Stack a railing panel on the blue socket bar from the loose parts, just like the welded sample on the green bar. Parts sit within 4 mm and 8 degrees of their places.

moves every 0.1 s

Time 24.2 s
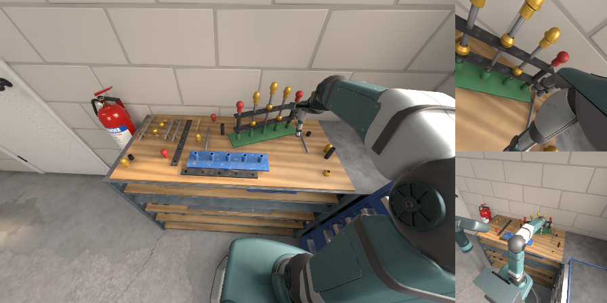C549 R572603373500600500521500598096t515488623i521606624m504606625e552534259 E513549

hold
Rm500498500
Ri498500500m500481499
Ri496500500m500456485
Ri495500500m501444462
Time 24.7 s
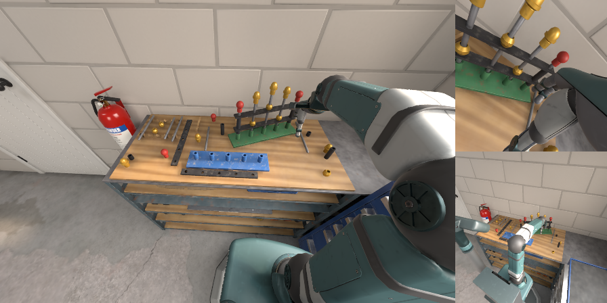C549 R572603373500600500521500598087t515488623i519605624m504575619e552534259 E513549

Ri496500500m502457456
Rm502480467
hold
Rm501498493
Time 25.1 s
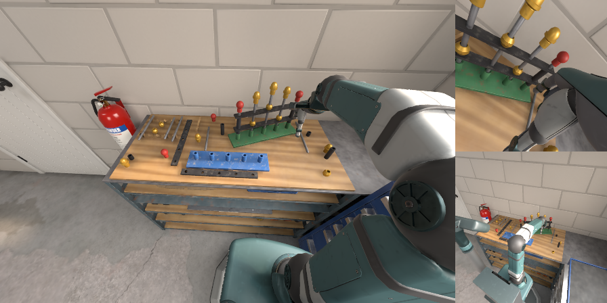C549 R572603373500600500521500598072t515488623i516605624m506544579e552534259 E513549

Rt500501501i500498501m500500495
R494501499501498499500t500511502i500484500
R484504497502495499500t500512502
R470507495503491498500t500514501
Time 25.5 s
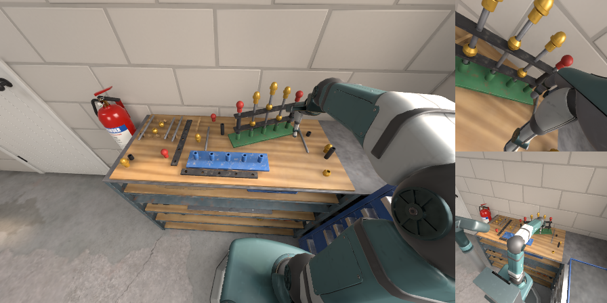C549 R569604373501600501518499598058t515495624i516591625m506544574e551534258 E513549

R458510493504487497500i500489486
R450512492505484496500i500488484
R446513492505483496500t500501497i501490485
R444514493505482496500t500505493i501491494
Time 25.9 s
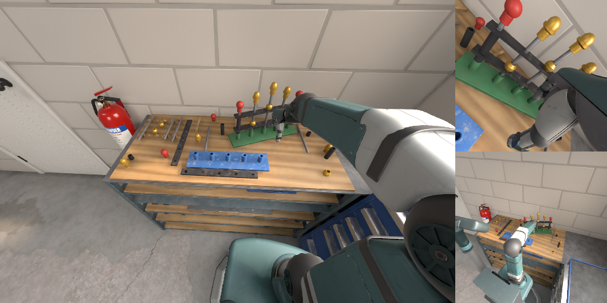C549 R548609370506599510493491599041t515504624i516577608m506544574e550534252 E513549

R443514495505482496500t500511485i500497498
R442514496504482496500t500511484i500495500
R442515498503482496500t500509488i500497500
R443516503502482496500t501509494
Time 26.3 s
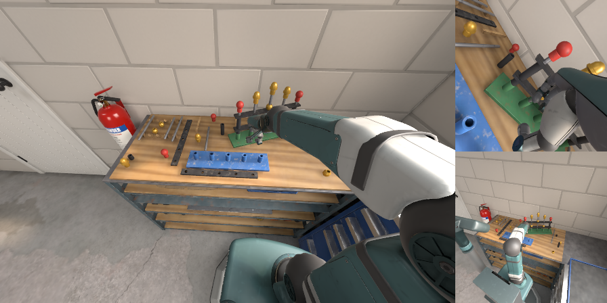C549 R529615369509598516469487594026t516516609i517572608m506544574e549534253 E513549

R444517510500483496500t500501500i501496499
R446517517499484495500t501508498i502490496m500500497
R448518522499486495500t501502499i500500499m500499500
R450518526500487496500t501503499i500503501m500500501
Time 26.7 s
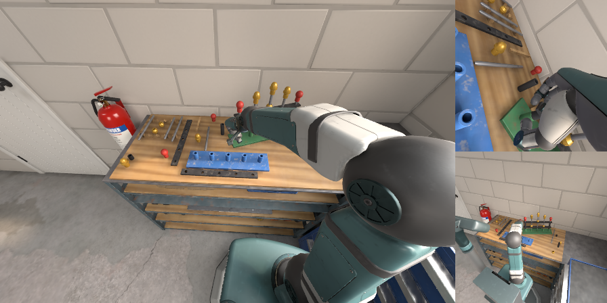C549 R505623376513597518446492584016t517523606i518566606m506543573e544536266 E513549

R452518529500488496500i499505502
R454518531499489496500
R456518532499490496500
R457518533500491497500
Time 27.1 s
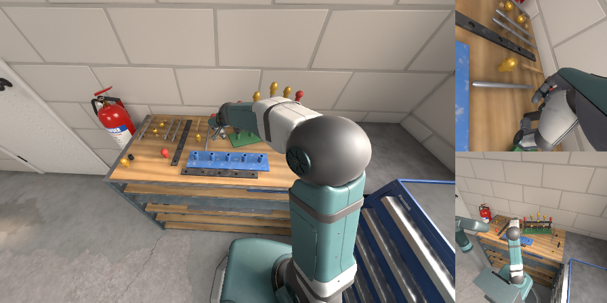C549 R487630389517597519433497574018t517523607i517570607m506544575e535543284 E513549

R459518532500492497500
R466518527500493497500
R474516521500495498500
R484514513501497499500
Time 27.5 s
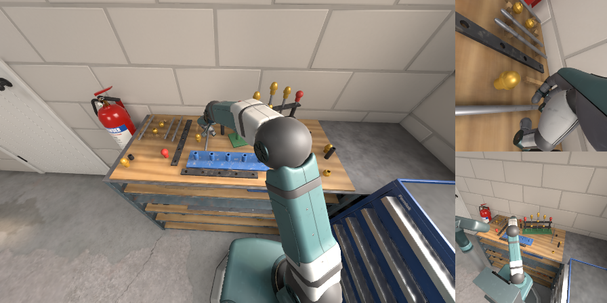C549 R475637400519596520427500568018t517523607i517570607m506544575e526553297 E513549

R492515505
R498512501
hold
R500501500500500500500
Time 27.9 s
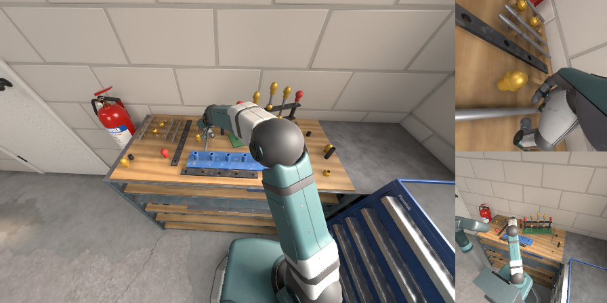C549 R473641400519596521426500568018t517523607i517570607m506544575e524555300 E513549

hold
hold
R500505499
R499514498
R499519498
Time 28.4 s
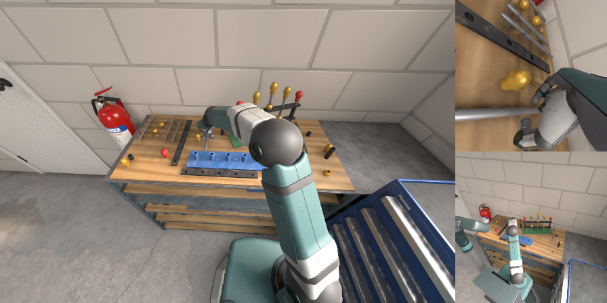C549 R473643400519596521426500568018t517523607i517570607m506544575e524556300 E513549

R499518499
R500512499
hold
hold
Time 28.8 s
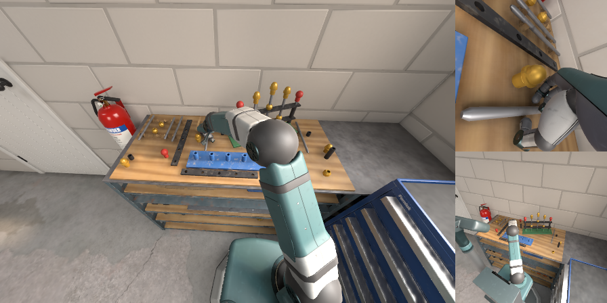C549 R473649400519596521426500568018t517523607i517570607m506544575e523557302 E513549

Rt500501500
Rt500505500i500495501
hold
R500501500
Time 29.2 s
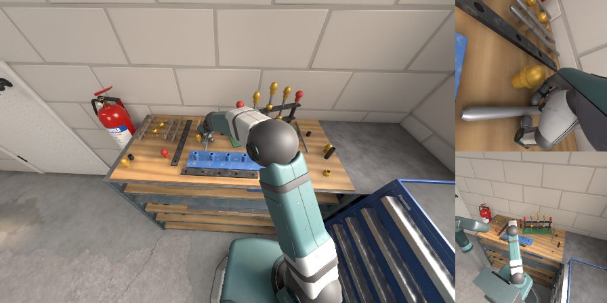C549 R473649400519596521426500568013t517527607i517567608m506544575e523557302 E513549

Ri501494500
Rt501502500
Rt500497500i501494500
Ri500497500
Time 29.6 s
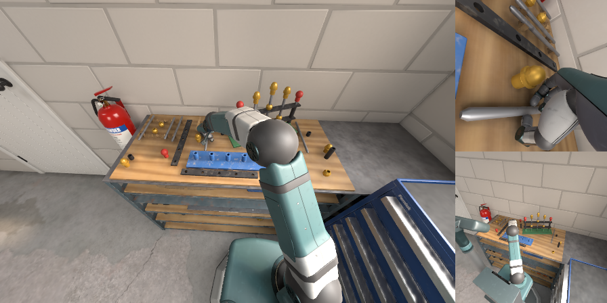C549 R473649400519596521426500568010t517528607i518563608m506544575e523557302 E513549

Rt500502499i501496498m500500499
Rt501509497i502492496m500500497
R501501500t501512496i502490495
Rm500500497
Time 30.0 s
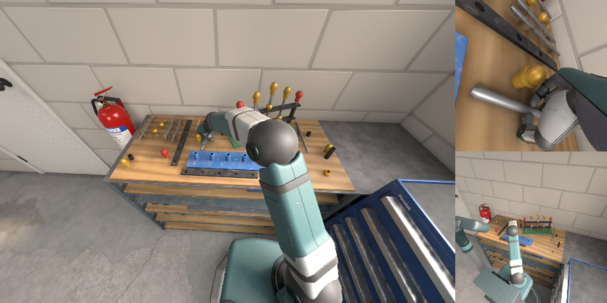C549 R473649400519596521426500568005t517532605i519559607m506544572e523558302 E513549

Ri501493497m500500497
Rt501502500i500496499m500500497
Rt500500501i500497499m500500497
Rm500500497
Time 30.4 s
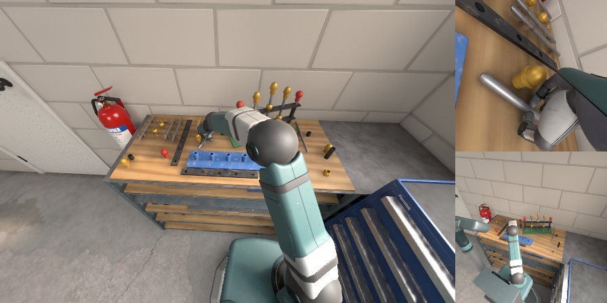C549 R473649400519596521426500568002t518534605i519558607m506544569e523557302 E513549

Rm500500497
Rm500500497
Rt501502499i501496498m500500497
Rt501503498i501495497
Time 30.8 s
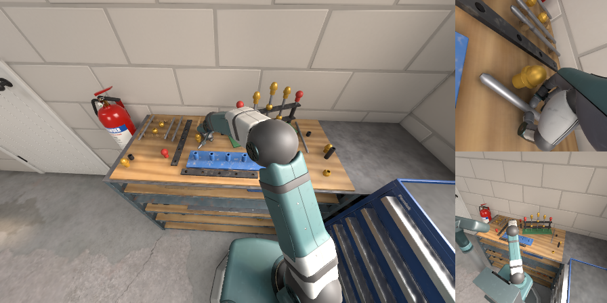C549 R473649400519596521426500568002t518534605i519558607m506544565e523557302 E513549

Rt501504498i501494497m500501498
Rt500505498i501493496
Rt501505498i502492496
Rt501506497i502491495
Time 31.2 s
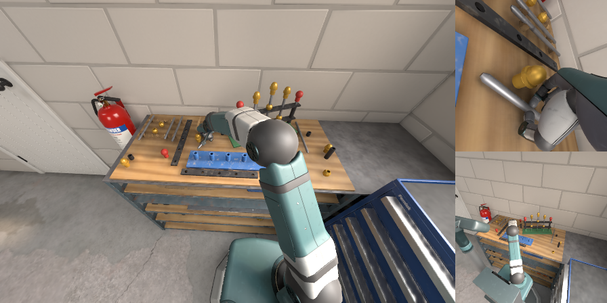C549 R473649400519596521426500568002t518535605i519558607m506545563e523557302 E513549

Rt501508497i502489495
hold
R502499499t501505498i501491496m500500499
R504497497t501507498i501490495
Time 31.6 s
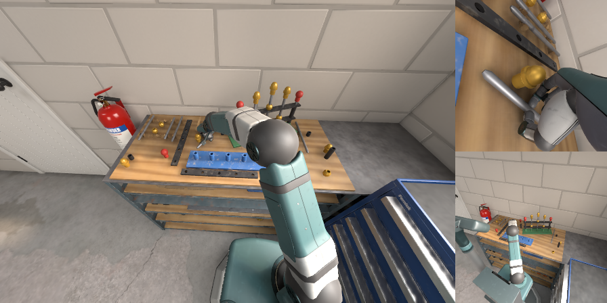C549 R473649399519596521426500568001t518535605i519557608m506545563e523557302 E513549

R505493496t501506498i501492495
R504489497t500502500i501495497
R503486498
R501482498t500503498i501495496
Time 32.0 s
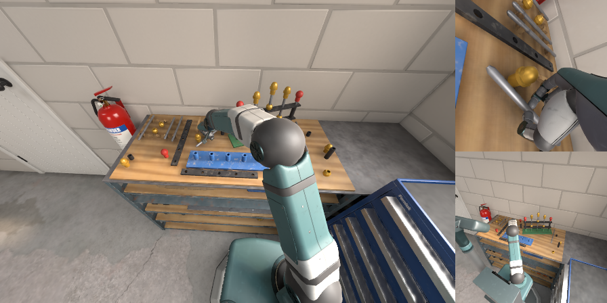C549 R475644398519596521426500568002t518534607i519556608m506545562e524555299 E513549

R501481499t500505498i501494496
R500482500t500506497i501493496
R500486500t500507496i501492495
R500491500t500509495
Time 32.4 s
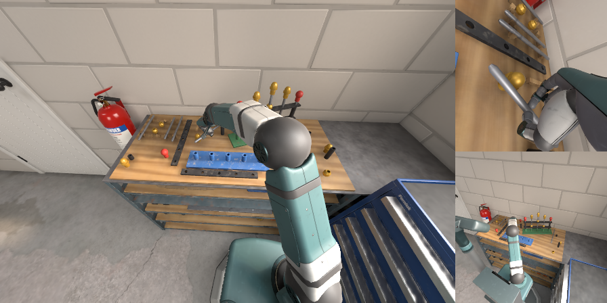C549 R475637398519596521426500568002t519534607i519556608m506545562e526553297 E513549

R501495500t500510495i501491494
hold
hold
R499498500
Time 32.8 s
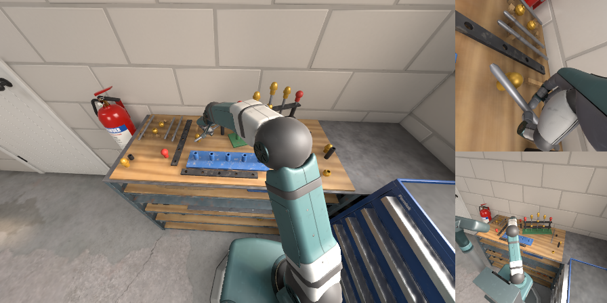C549 R475637398519596521426500568002t519534607i519556608m506545562e526553297 E513549

R495493502500502502500
R490487504500504505500t500508495i502492495
R483478507500506508500t500508496
R478471510500508510500t500507496i502493496
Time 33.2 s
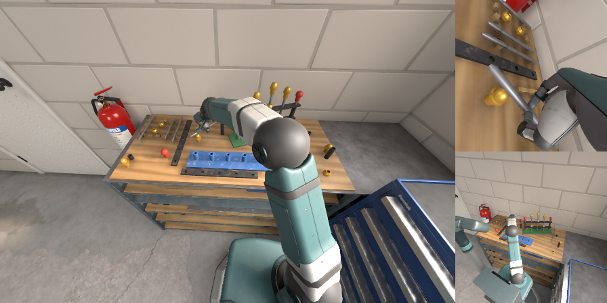C549 R469630400512597519431494573002t519534607i519556608m506545562e525553297 E513549

R475467510500510513500
R474465509499511515500
R476466506499511515500
R478469502499511516500
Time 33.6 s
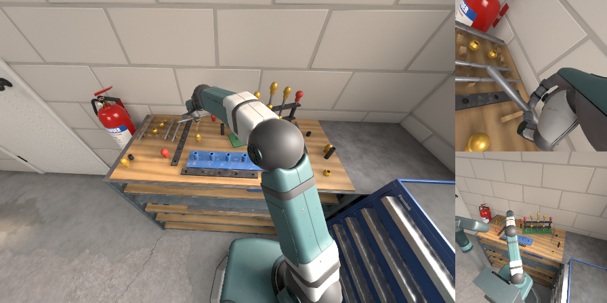C549 R458616403495598517446483583002t519534606i520556608m506545562e523554297 E513549

R482474497499511516500i500493496
R487478491499510516500
R493485484499510516500
R497489478499510516500
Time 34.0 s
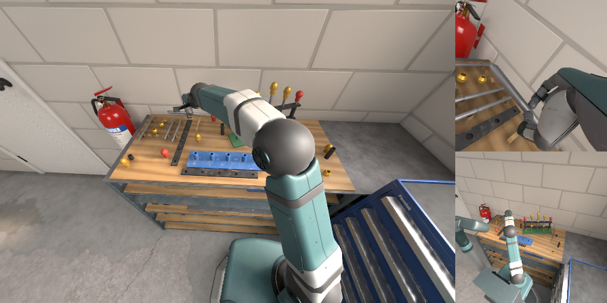C549 R453608399474595518465474590002t519534607i519556608m506545562e524550292 E513549

R501493474498509516500
R504496473498509516500
R506496473497509516500
R507495474497509517500
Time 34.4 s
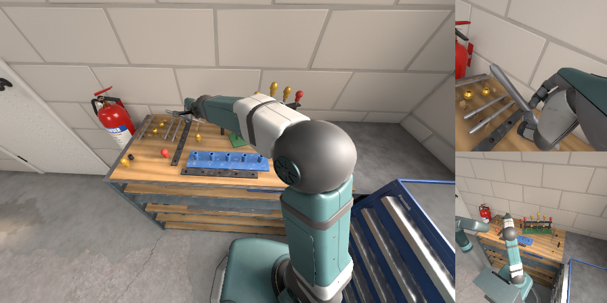C549 R454606388455587519484471594002t519534607i519556608m506545562e529543282 E513549

R507495477497508517500
R507496478496508517500
R507495479496508516500
R507495480496507517500
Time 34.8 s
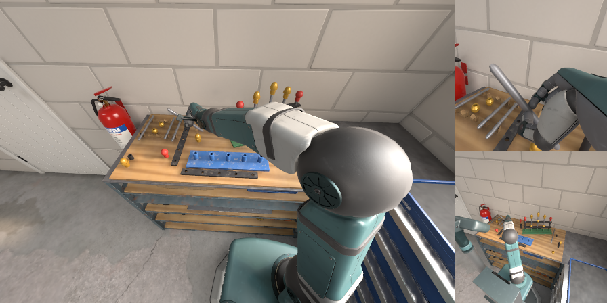C549 R456604380439576521501473596002t519534607i519556608m506545562e535539273 E513549

R507495481496507517500
R507495481496507517500
R507496481496506517500
R507498482496506517500
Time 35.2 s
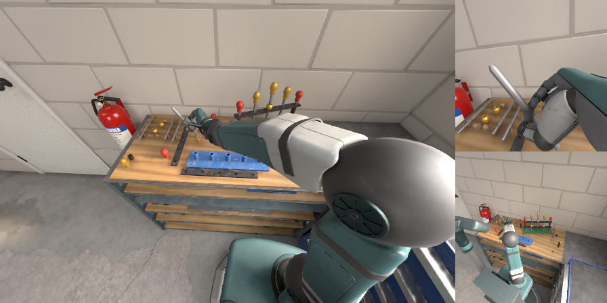C549 R458601372424560524516481597002t518534607i519556608m506545562e539536266 E513549

R507500483496505518500
R507501483496505518500
R506505484497504517500
R505508487497503515500
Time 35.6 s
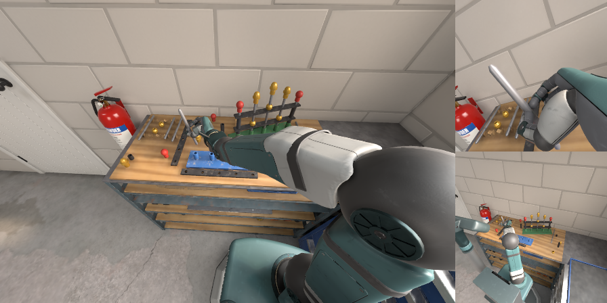C549 R461601364412538528527493596002t518534607i519556608m506545562e541535263 E513549

R503510490497502512500
R502510493498501510500
R501511496499501506500
R501512498
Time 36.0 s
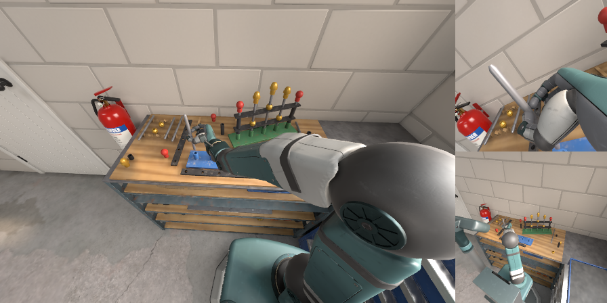C549 R462606362408528529530499595002t518534607i519556608m506545562e540536264 E513549

R500508499
hold
hold
hold
R501505500500500502500
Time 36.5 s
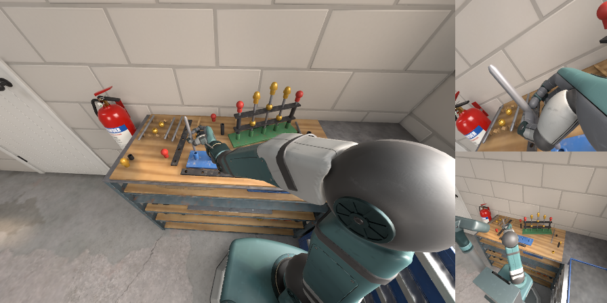C549 R462607362408528529530499595002t518534607i519556608m506545562e539536265 E513549

R502510500500501504500
R502512500
R501512500
R500516499
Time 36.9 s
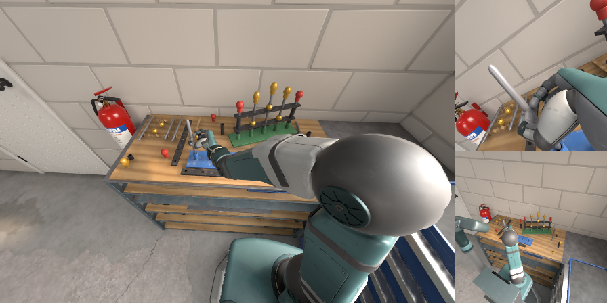C549 R462612362408524530531500595002t518534607i519556608m506545562e536537269 E513549

R500521500
R500519500
R500514500
R500508499t499506496
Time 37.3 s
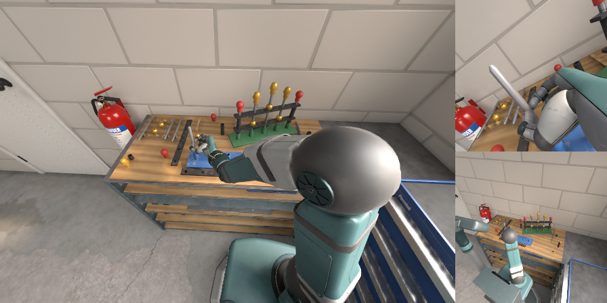C549 R462619362408525530531500595002t518534607i519556608m506545562e533539274 E513549

hold
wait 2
Rt500505498i501495497
Rt500502499i500498499
Rt500499500i500501500
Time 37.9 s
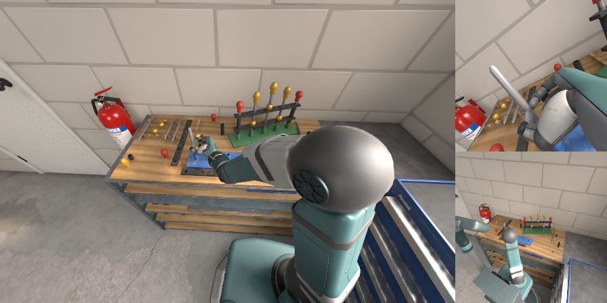C549 R462620362408524530531500595002t518534607i519556608m506545562e532540275 E513549

Rt500496501i500503500
Rt500494501i500505500
Rt500492501i499510500m500499505
Rt499496500m500499506
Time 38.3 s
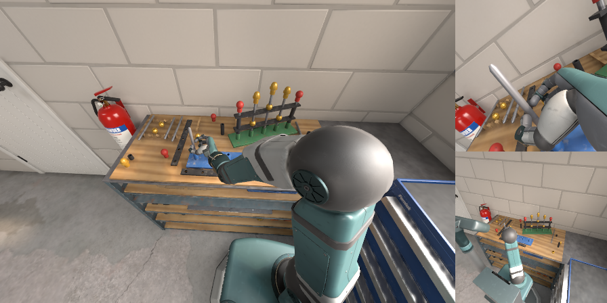C549 R462620362408525530531500595010t518528607i519562608m506544563e532540275 E513549

Rt499499499i499505500m500500506
R501499500m500500506
R506498498500501500500m500500506
R513497496500502500500
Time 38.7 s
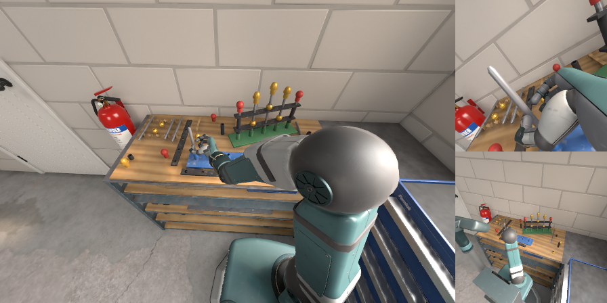C549 R464620361408525530531500595013t517527606i518567608m506544572e533539274 E513549

R520495493500503500500m500500503
R523494492500503500500
R520494493500503500500
R514496495500502500500
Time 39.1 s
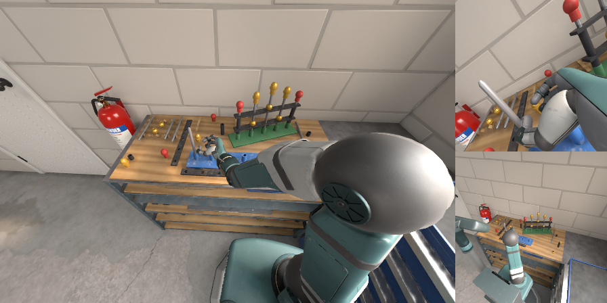C549 R472617358409525534535500594013t517527606i518567608m506544574e538537269 E513549

R508498498
hold
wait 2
Rt500499501i499501502m500500501
Rt501494509i499509511m499501512
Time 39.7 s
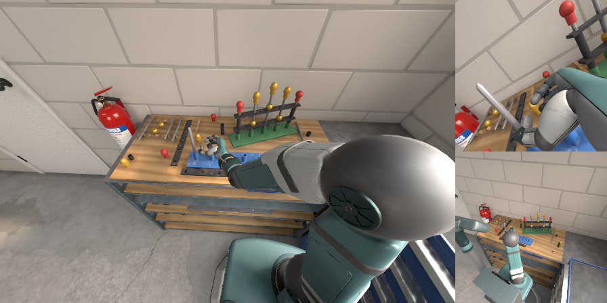C549 R474617358409525535536500593013t517527606i517567608m506544574e539536268 E513549

Rt502480517i501524517m498514535
Rt499468516i503532514m499537547
Rt499470509i506528505m500558538
Rt498479501i506515500m502550518
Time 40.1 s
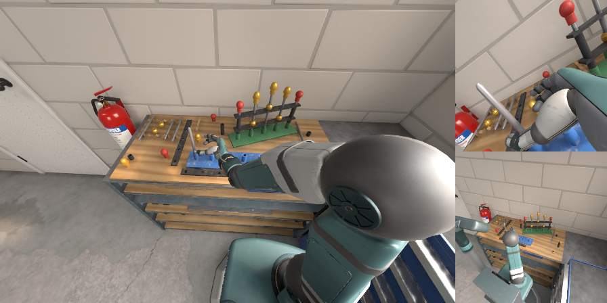C549 R474617358409525535536500593075t517498625i519600626m505575622e539536268 E513549

Rt498490498i504506498m502528502
Ri502502499m501512499
hold
hold
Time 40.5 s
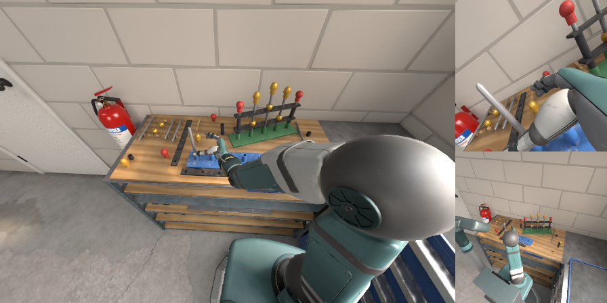C549 R474617358409525535536500593096t516488623i524605624m506606625e539536268 E513549

hold
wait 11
R500492500t500513501i500488501m500492500
R498483500t500517501i500484501m500488500
R489478503502497496500t500516501i500485501m500488500
